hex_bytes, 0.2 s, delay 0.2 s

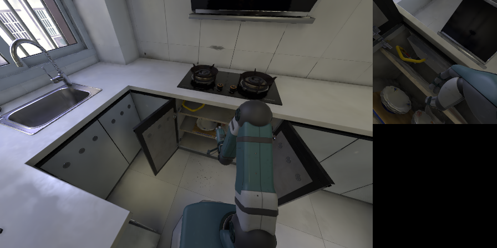R 217 672 566, 6 68 73, 6 -73 68, 18, tips 15 30 125, 24 63 126, 7 63 126. Base. Head 6 46. Camera 1272, 0 72 70, 100 0 0

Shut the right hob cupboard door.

6A98E46468A778687FCDB800800800800800800800800800800800800800800
